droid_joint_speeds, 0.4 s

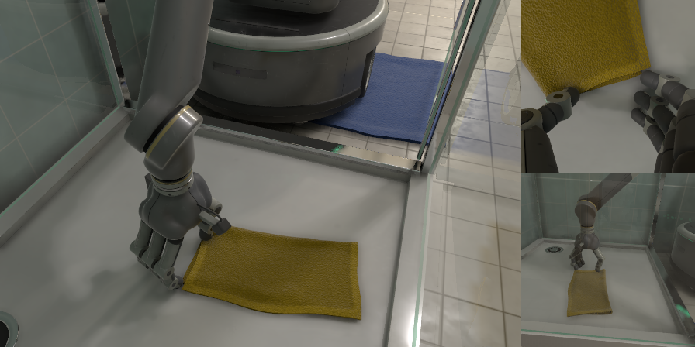R joints -6 66 2 67 -20 56 14, 733 71 67, -2 -5 -100, 95 -32 -1, 76, tips 0 -52 175, 30 51 178, 0 47 178, -30 47 178. Torso joints 80. Camera 1102 353 668, -68 -25 -68, -34 94 -1

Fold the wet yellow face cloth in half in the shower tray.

[0.00, 0.00, 0.00, 0.01, -0.02, 0.00, -0.04, 0.52, 0.000, 0.019, 0.002, 0.000, -0.010, 0.000, 0.000, -0.008, 0.000, 0.000, -0.008, 0.000, 0.000]
